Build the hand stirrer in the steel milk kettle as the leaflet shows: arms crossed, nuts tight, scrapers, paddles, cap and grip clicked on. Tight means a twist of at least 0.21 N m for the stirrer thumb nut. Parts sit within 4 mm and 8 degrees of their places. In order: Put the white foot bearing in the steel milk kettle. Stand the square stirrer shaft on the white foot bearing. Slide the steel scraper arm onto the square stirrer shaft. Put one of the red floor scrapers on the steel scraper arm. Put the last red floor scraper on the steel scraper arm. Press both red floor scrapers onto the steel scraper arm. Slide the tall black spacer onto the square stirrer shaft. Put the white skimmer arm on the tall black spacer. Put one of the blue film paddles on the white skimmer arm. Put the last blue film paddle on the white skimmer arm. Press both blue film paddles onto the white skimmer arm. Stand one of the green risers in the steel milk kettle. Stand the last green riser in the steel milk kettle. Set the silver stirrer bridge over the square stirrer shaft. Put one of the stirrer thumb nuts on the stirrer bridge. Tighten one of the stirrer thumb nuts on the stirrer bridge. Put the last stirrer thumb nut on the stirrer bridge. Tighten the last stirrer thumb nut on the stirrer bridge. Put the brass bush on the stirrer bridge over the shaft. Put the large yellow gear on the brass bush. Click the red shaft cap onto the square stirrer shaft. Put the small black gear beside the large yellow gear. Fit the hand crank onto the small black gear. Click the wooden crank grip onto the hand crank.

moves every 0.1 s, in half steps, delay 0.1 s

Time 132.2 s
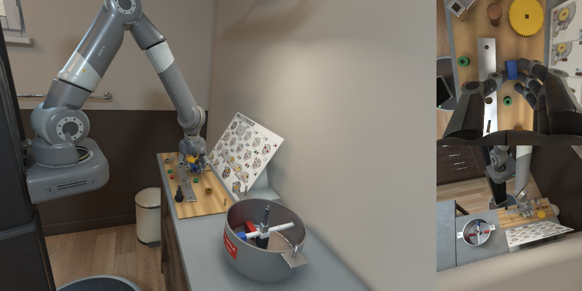C521 R485616488502592538596487526016t500486676i530524678m500525680r470523678e429472450

R542454448500502500500
R557456428499510502500
R566454414500522500500
R567454410500534500500
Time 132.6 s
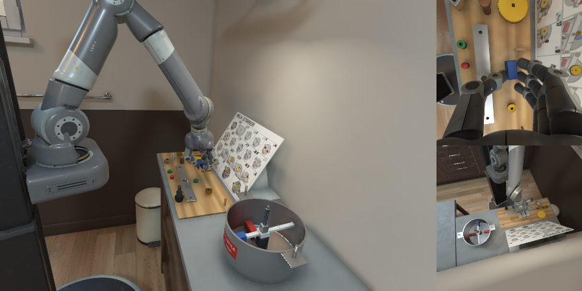C521 R495606475504592538597487521016t500486676i530524678m500525680r470523678e427468443

R567456410500544500500e494490479
R569460411500550500500e494494485
R568460413500552500500e496496486
R569460411501552498500e499498489
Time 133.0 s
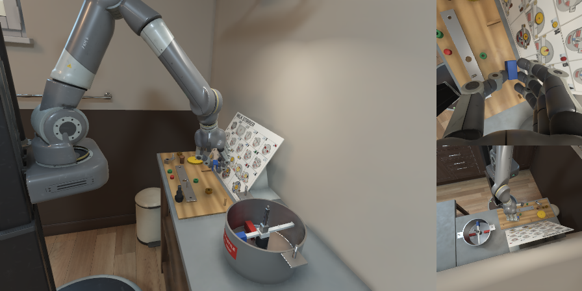C521 R510596455517592535598487487016t500486676i530524678m500525680r470523678e426466437

R569460411501552498500
R569460411498552499500
R568460413498552499500
R568460413499552497500
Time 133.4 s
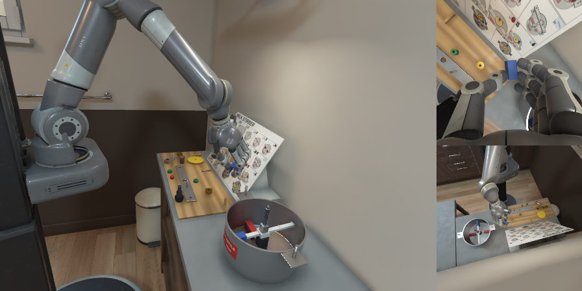C521 R527586432531592525583487445016t500486676i530524678m500525680r470523678e427466436

R569462411499552497500
R571462412499552497500e534524532
R571466412499552497500
R573478412499550497500
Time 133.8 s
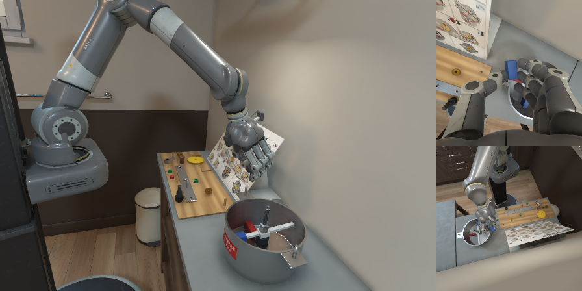C521 R543578411538592510555486417016t500486676i530524678m500525680r470523678e435472442

R572494408499548497500
R568526413499538497500
R560556425499526497500
R540578448499514497500
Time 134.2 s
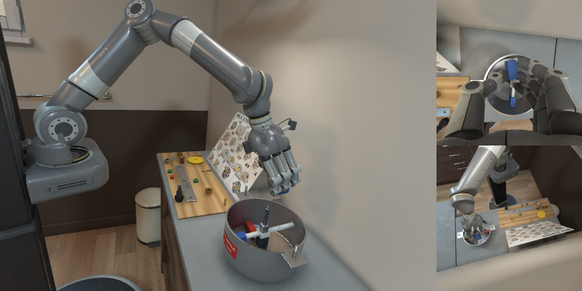C521 R557582392540592499529486405016t500486676i530524678m500525680r470523678e453484444

R519586473499506497500e551544498
R508572490
R502552501
R498528499
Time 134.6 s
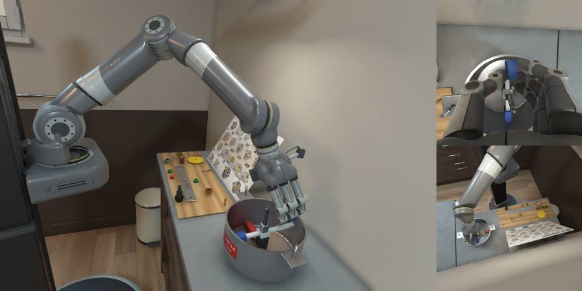C521 R561598388540591497526486404016t500486676i530524678m500525680r470523678e461491443

hold
hold
hold
R494508504500504494500
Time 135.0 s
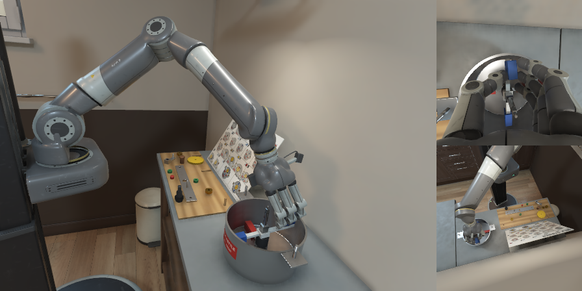C521 R560599388541591497526485405016t500486676i530524678m500525680r470523678e461491443

R492514506500510487500
R492518504499508489500
R497518501
R501518498
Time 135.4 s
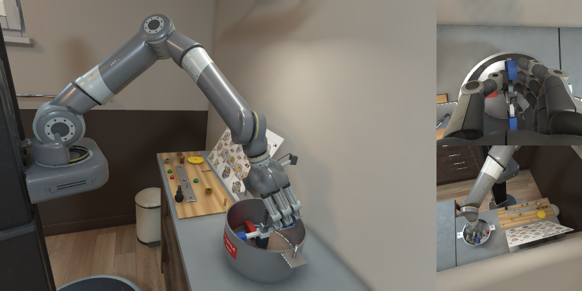C521 R559603389546588495520483403016t500486676i530524678m500525680r470523678e460490443

R500516500
R499510502
hold
hold
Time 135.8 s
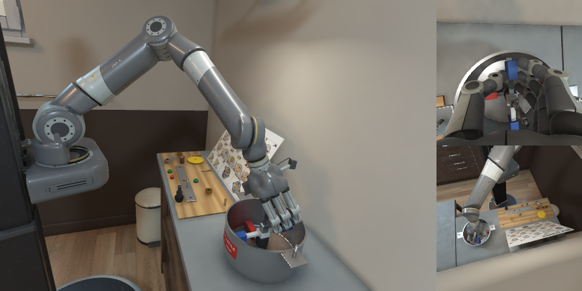C521 R559605389546588495520483403016t500486676i530524678m500526680r470523678e461491443

R500498500
R500500500
R500506500
R502514501
R502516501
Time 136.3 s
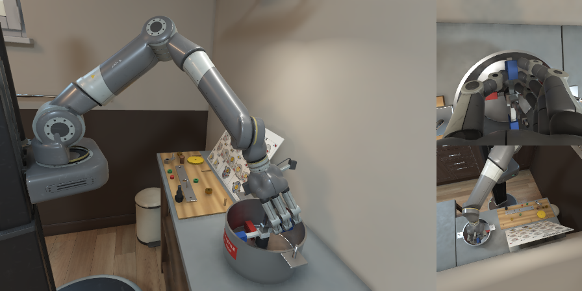C521 R559606389546588495520483403016t500486676i530524678m500526680r470523678e462491443

R500514500
R500508500
R500504500
hold
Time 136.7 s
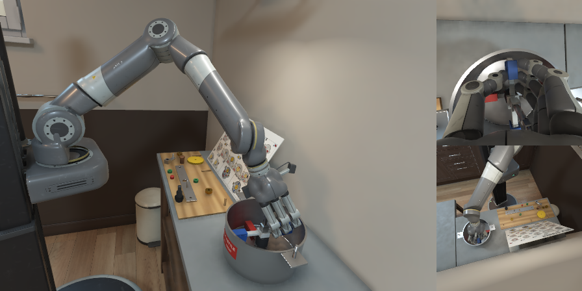C521 R560608389546588495520483404016t500486676i530524678m500526680r470524678e462492443

hold
Rt500504498m500492498
Rt500501499m500497499
Rt500499500i500501500m500501500r500501500
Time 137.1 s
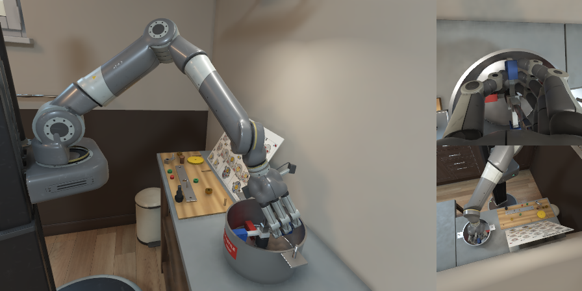C521 R560608389546588495520483404017t500486676i530524678m500526680r470524678e462492443

Rt500498500i500503500m500502500r500503500
Rt500497500i500504500m500503500r500504500
Rt500496500i500505500m500504500r500505500
Rt500490500m500502499r500503500
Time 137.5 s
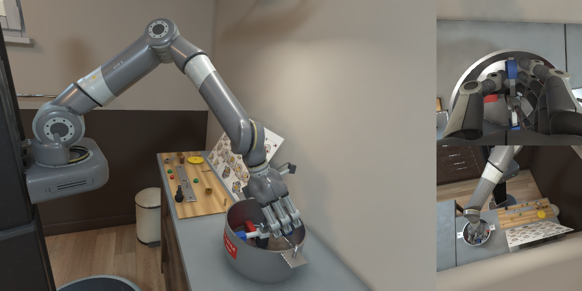C521 R560608389546588495520483403023t500482676i530528678m500529680r470527678e462492443

Ri500499500m500498499r500499500
Ri500497500m500495499r500496500
Ri500495500m500495499
hold
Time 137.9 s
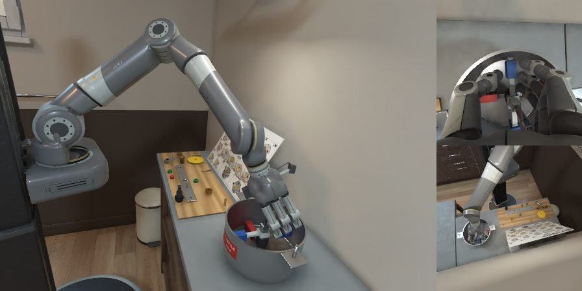C521 R560608389546588495520483403029t500474676i530527678m500527679r470526678e462492443

hold
Rr500499500
R500496500t500496500i500503500m500503500r500503500
R500480500t500488500i500512500m500511500r500512500
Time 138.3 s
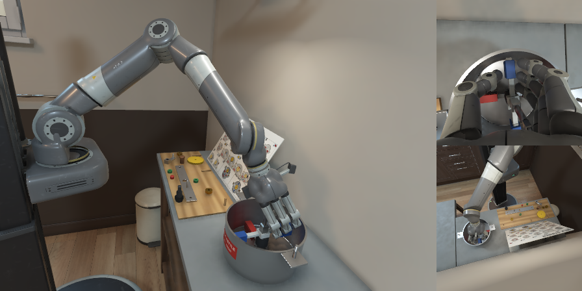C521 R560608389546588495520483403029t500473676i530525678m500526678r470525678e462492443

R498460499t500480500i500520500m500519500r500520500
R496442499t500475499i500525500m500524499r500525500
R494434498501504503500t500472499i500527500m500527499r500526500
R489444494501524509500t500471500i500527500m500527500r500527500
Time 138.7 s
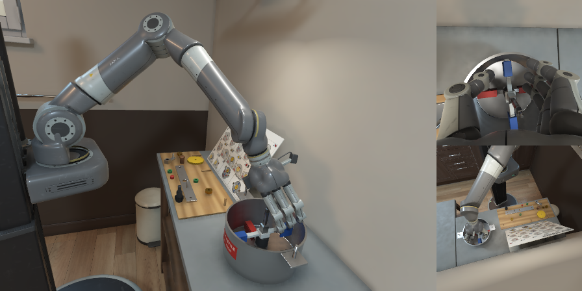C521 R559597389546589494519484403079t500449676i530551679m500551678r470551679e457488444

R484458493503544516500t500475500i500524500m500523500r500524500
R483472494506558519500m500516499r500516499e512556567
R482482490508566520500t500490499i500508499m500508499
R483490488510570520500
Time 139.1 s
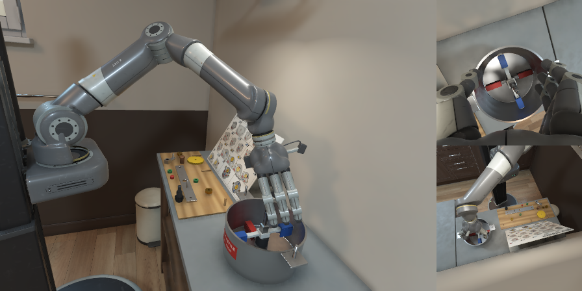C521 R554590387530594484480489403126t500425676i530574679m500574678r470575678e459497456

R481496487513570519500
R480502485515568518500
R480508485518568514500
R483516486521568513500
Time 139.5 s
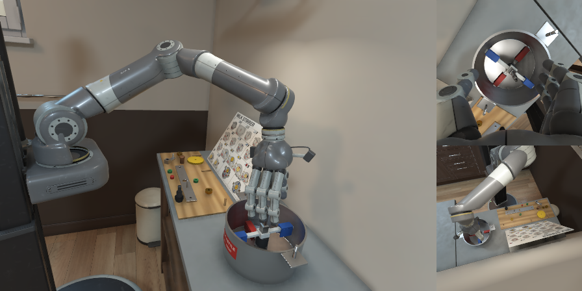C521 R549589384509598485434495425129t500423676i530576678m500575678r470575678e467507456

R487522489522568509500
R490530491521562507500
R494538494520554504500
R497542497512532502500e523532488
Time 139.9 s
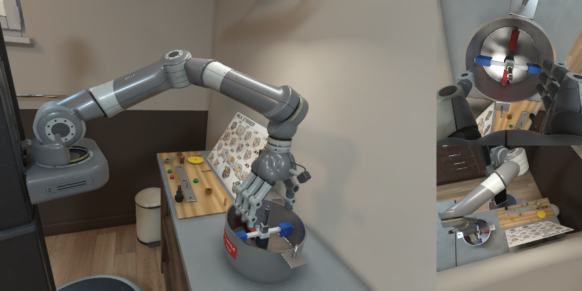C521 R547596382500600498407499463129t500422676i530576678m500575678r470575678e474513449

R498540499504510499500
R497526501
R498508499500500500500
hold
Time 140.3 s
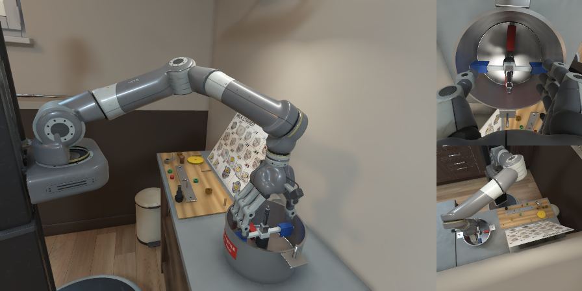C521 R547601382500600500405500467129t500422676i530576678m500575678r470575678e476517449

hold
R500512500500496500500
R500522500500494500500
R500526500
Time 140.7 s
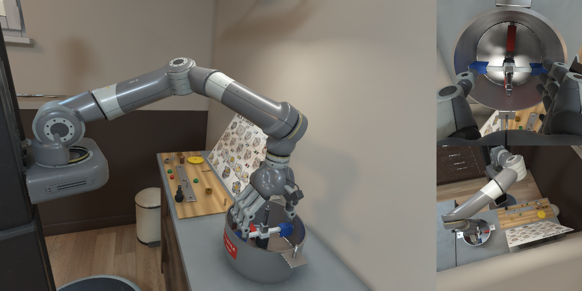C521 R547604382500600500406500465129t500422676i530576678m500575678r470575678e476518449

R499524502498498499500
R498526499
R500536500m500500501
R500542500
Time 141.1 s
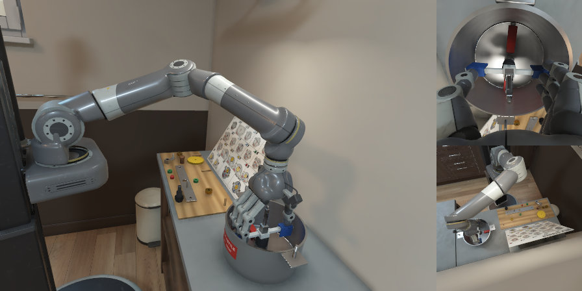C521 R547606382501600499407501464131t500421675i530576678m500576677r470575678e477519450

R499548502t500501501
R499550502501500503500t500502501
hold
Rm500499502
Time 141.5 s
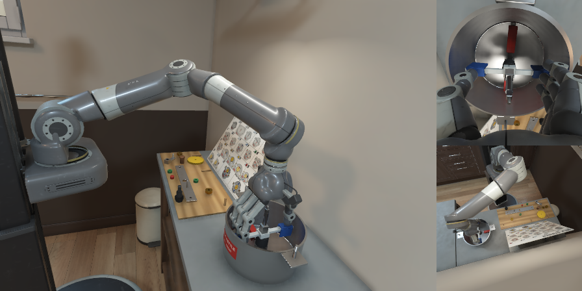C521 R547606382501600500407501464132t500421675i530576678m500576677r470575678e477519449

Rm500499503
R499546502t500503502
R499526502
R499502502
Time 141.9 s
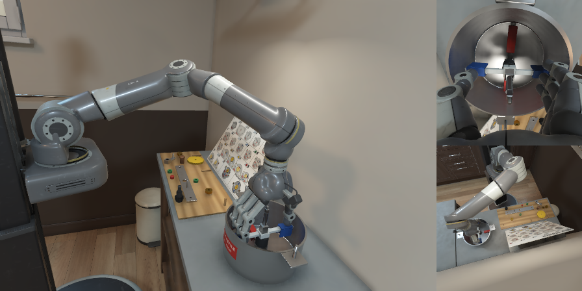C521 R547605382500600500407500464131t500421676i530576678m500575678r470575678e477519449

R500470500
R500434500
R500414500t500500499m500500499
R500420500t500499499e487466494
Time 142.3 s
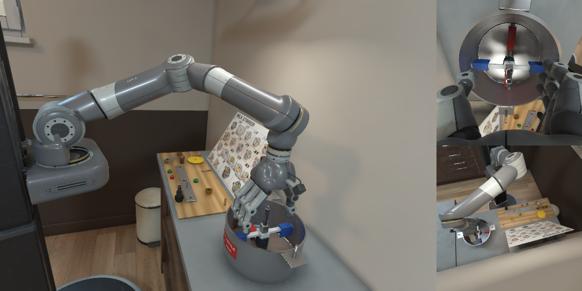C521 R547594382500600500406500465128t500424677i530576678m500575680r470575678e474512448

R500438500
R499456502
R500476500t500499500
hold
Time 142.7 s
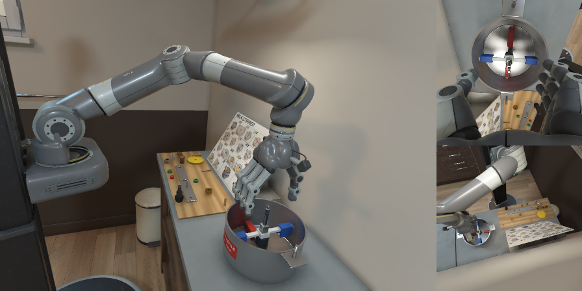C521 R546583382500600500407500464129t500423676i530576678m500575679r470575678e472508447

hold
hold
hold
Rt500498501i500508499m500503500r500508499
Rt500493501i500519496m500508500r500519496
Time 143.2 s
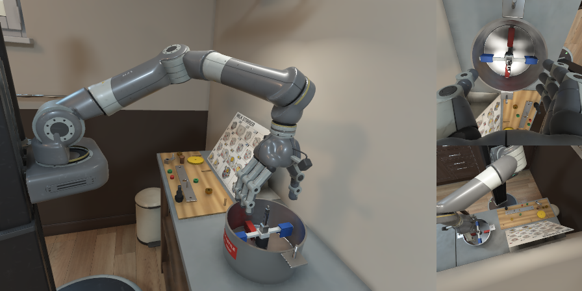C521 R547583382500600500407500464130t500422676i530576678m500575679r470576678e472508447

Rt500490501i500537487m500512500r500537487
Rt500491500i500535485m500511499r500535485
Ri500525486m500507499r500525486
Rt500495499m500503500
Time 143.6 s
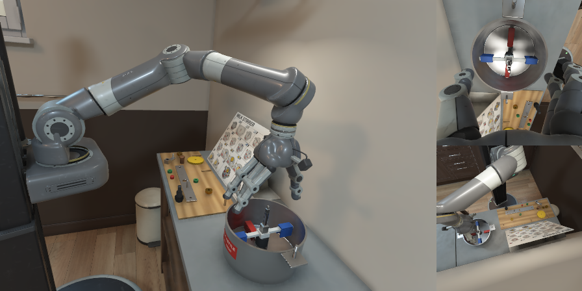C521 R547583382500600500407500464152t500411677i530617663m500589678r470617663e472508447

Ri500508494r500508494
hold
R497500503t500504500m500495500
R483504520t500512500m500488500
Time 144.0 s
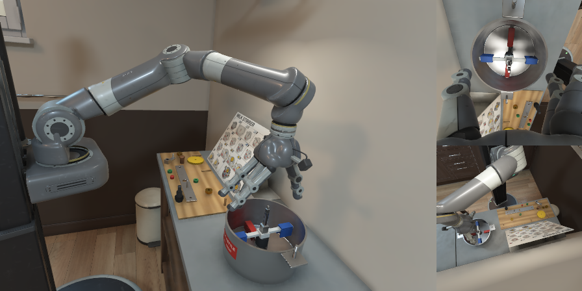C521 R546583382500600500407500465152t500409676i530625657m500589678r470625657e472508447

R466508541t500512500m500489500
R445512564500498500500t500510499m500489499
R432514579500494500500t500507499m500489499
R425516587499486502500t500507500m500489500
